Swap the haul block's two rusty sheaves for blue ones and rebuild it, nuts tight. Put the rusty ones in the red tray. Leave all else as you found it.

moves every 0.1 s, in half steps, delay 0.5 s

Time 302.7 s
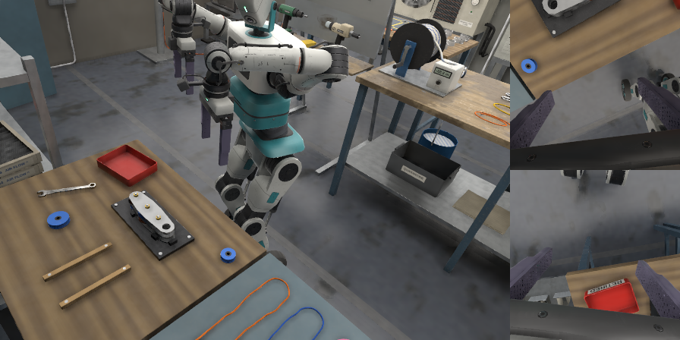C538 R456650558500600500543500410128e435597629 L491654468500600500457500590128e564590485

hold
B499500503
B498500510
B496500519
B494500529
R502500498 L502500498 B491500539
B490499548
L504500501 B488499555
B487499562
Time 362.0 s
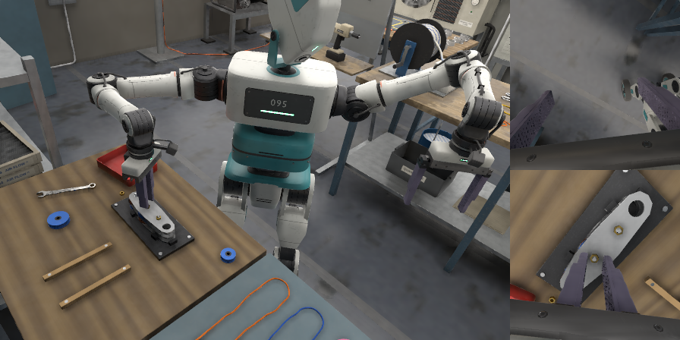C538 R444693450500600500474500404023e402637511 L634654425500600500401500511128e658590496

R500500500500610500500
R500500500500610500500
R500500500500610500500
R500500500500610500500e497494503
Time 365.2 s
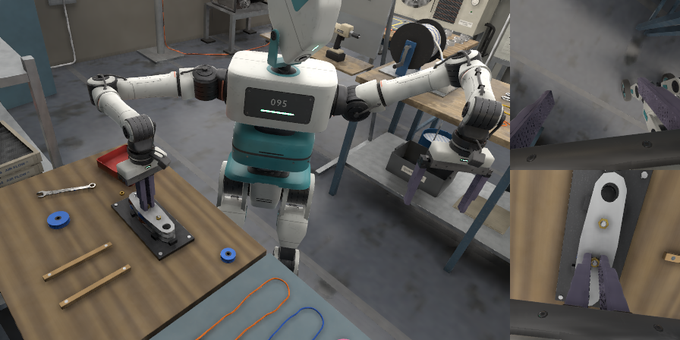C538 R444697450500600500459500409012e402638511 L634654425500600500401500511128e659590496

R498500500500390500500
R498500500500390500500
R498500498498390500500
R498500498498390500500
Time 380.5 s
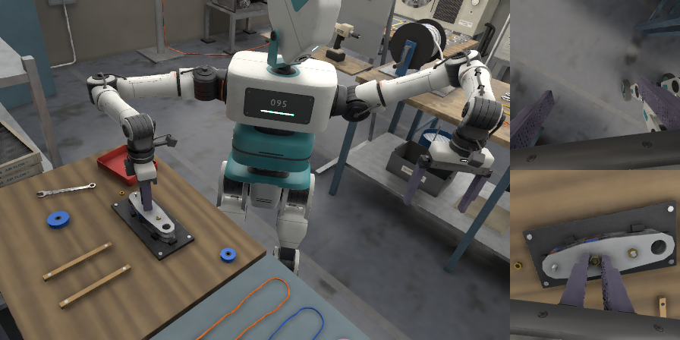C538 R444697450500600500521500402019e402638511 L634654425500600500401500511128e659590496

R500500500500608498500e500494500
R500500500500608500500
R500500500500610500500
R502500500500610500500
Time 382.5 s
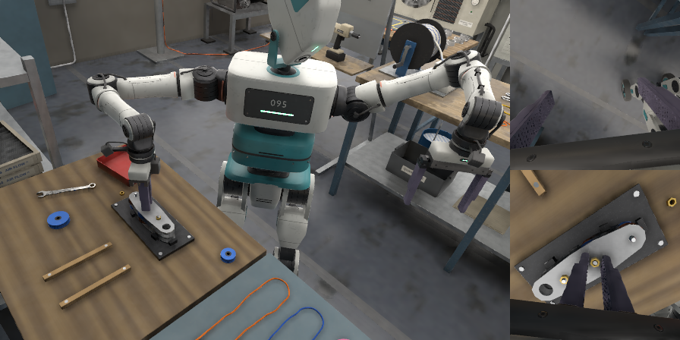C538 R444697450500600500484500599019e402638512 L634654425500600500401500511128e658590496

R500498500500390500500
R500498500498390500500
R500498500498390500500
R500498500500390500500
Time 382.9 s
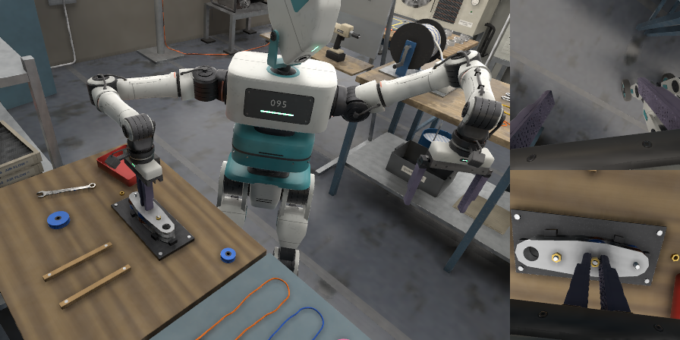C538 R444697450500600500419500559013e402639512 L634654425500600500401500511128e658590496

R500500500500390502500
R500500500500390502500
R500500500500390500500
R500500500500390500500
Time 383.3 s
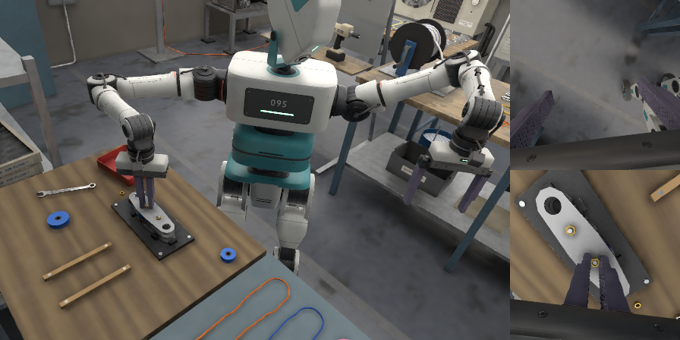C538 R444697450500600500402500480012e402638512 L634654425500600500401500511128e658590496

R500500500500390502500
R500500500500390502500e500494498
R500500500500390500500
R498500500500390500500
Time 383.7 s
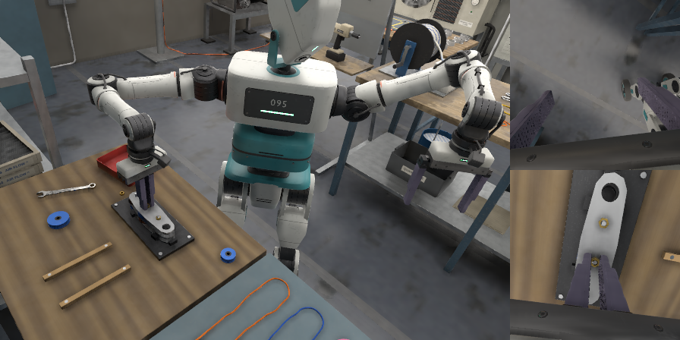C538 R444697450500600500449500414012e402638512 L634654425500600500401500511128e658590496

R498500500500390500500
R500500500500390500500
R500500500500392502500
R500500500500390502500
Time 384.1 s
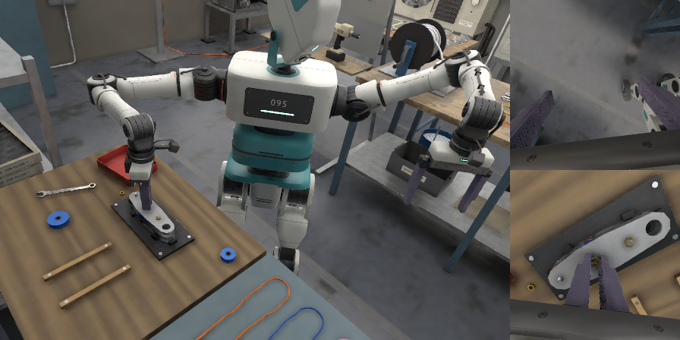C538 R444697450500600500539500408012e402638512 L634654425500600500401500511128e659590496

R500500500500390500500
R500500500500390500500e500492498
R500500500500398500510
R500500500500436500507
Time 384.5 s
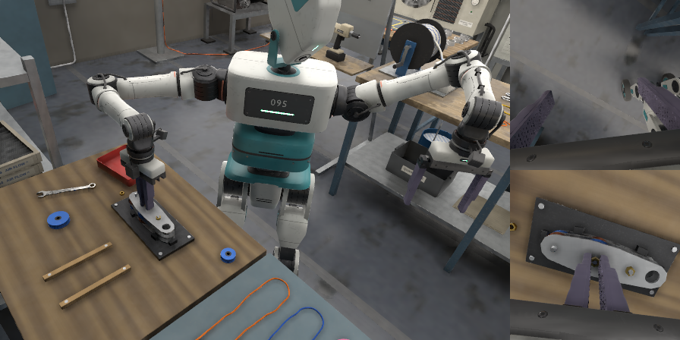C538 R444697450500600500590500457012e402638512 L634654425500600500401500511128e659590496

hold
hold
R500500500500500500500
hold
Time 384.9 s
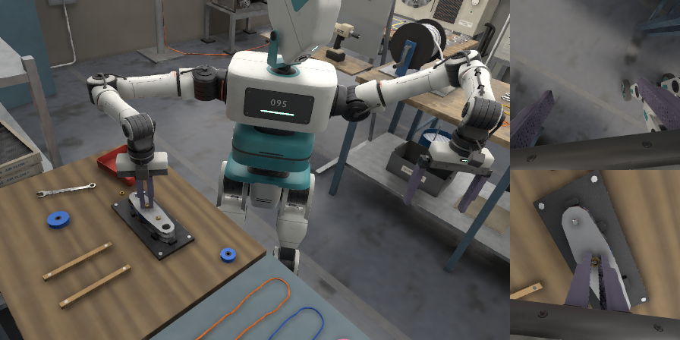C538 R444696450500600500591500542012e402637512 L634654425500600500401500511128e659590496

hold
hold
R500500500500526500500
R500500500500554500500
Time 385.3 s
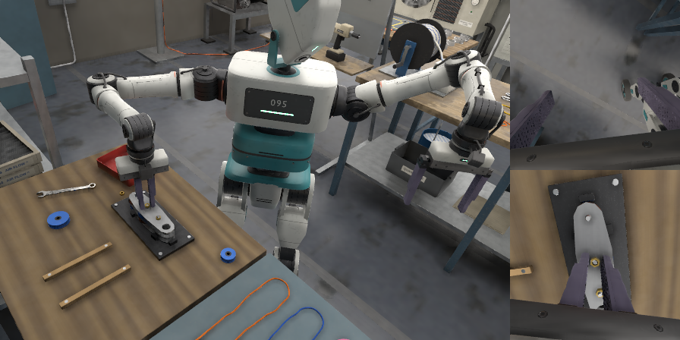C538 R444696450500600500589500546019e402637512 L634654425500600500401500511128e658590496

R500500500500580500500
R500500500500600500500
R500500500500608500500
R500500500500610500500
R500500500500610500500
R500500500500610500500
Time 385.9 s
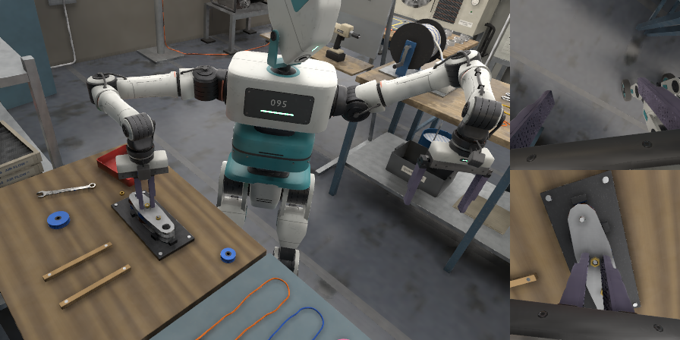C538 R444696450500600500599500510019e402638512 L634654425500600500401500511128e658590496

R500500500500610500500e500494498
R500500500500610498500
R498500500498610498500
R500500500500610500500
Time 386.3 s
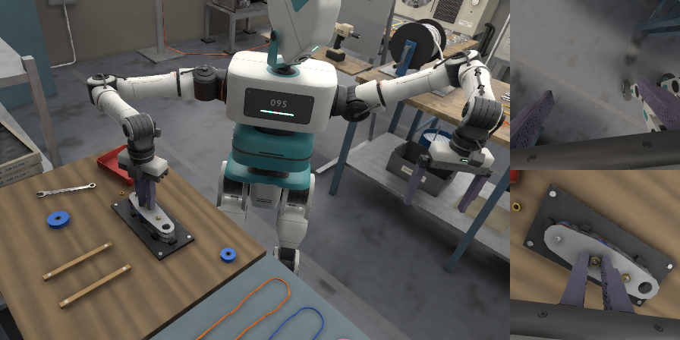C538 R444696450500600500575500434019e402638512 L634654425500600500401500511128e658590496

R500498498500610500500
R500500498500610500500
R500500502500610500500
R500500502500610500500
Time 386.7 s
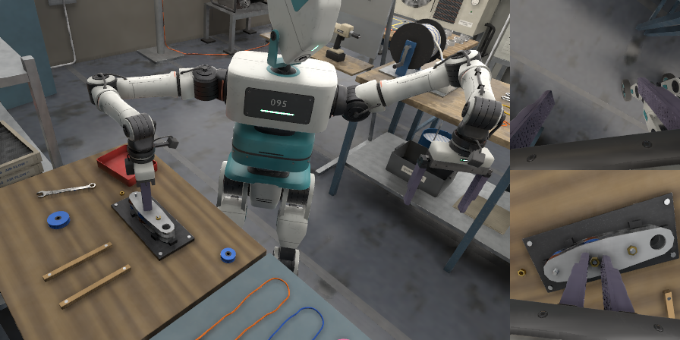C538 R444697450500600500501500400019e402638512 L634654425500600500401500511128e659590496

R500500500500610500500e497494503
R500500498500610500500
R500500500500610500500
R500500500500610500500
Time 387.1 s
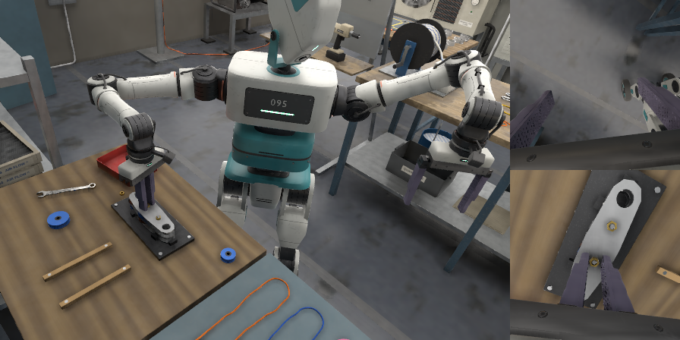C538 R444696450500600500434500425019e402638511 L634654425500600500401500511128e659590496

R500500500500610500500
R500500500500610500500
R500500500500610500500
R500500500500610500500
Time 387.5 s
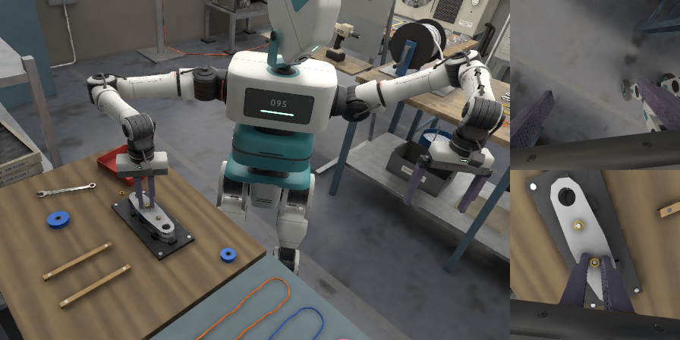C538 R444696450500600500400500498019e402638511 L634654425500600500401500511128e658590496

R500500500500610500500e500496500
R500500500500602500500
R500500500500564500500
hold
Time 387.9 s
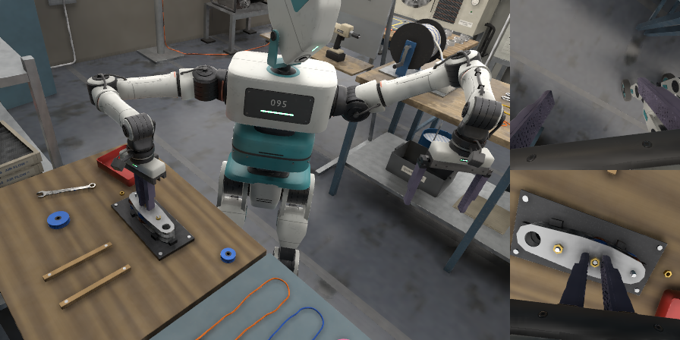C538 R444696450500600500432500573019e402638511 L634654425500600500401500511128e658590496

hold
R500500500500500500481
hold
hold
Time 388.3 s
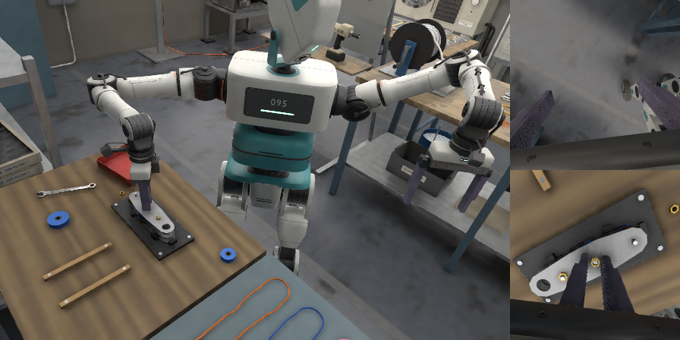C538 R444696450500600500501500600019e402638512 L634654425500600500401500511128e659590496

hold
R500500500500494500500
R500500500500468500500
R500500500500438500500
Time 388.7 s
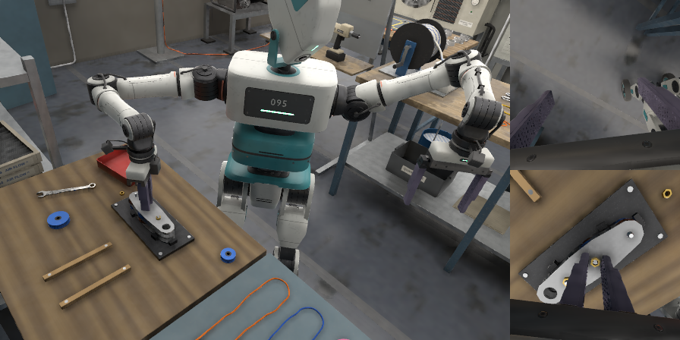C538 R444696450500600500505500600012e402638512 L634654425500600500401500511128e659590496

R500500500500414500500
R500500500500398500500
R500500500500392500500
R500500500500390500500
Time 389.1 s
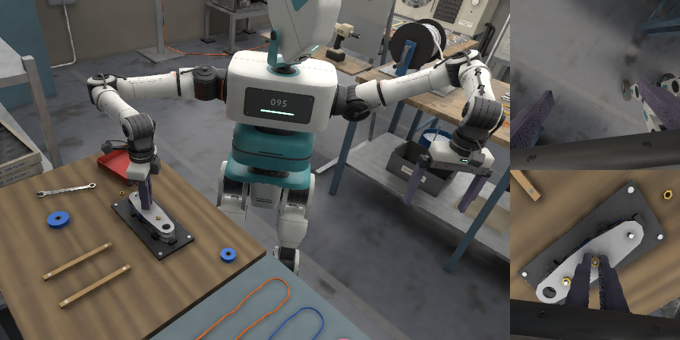C538 R444696450500600500489500599012e402638512 L634654425500600500401500511128e659590496

R500500500500390500500e497494503
R500500500500390500500
R500500500500390500500
R500500500500390500500
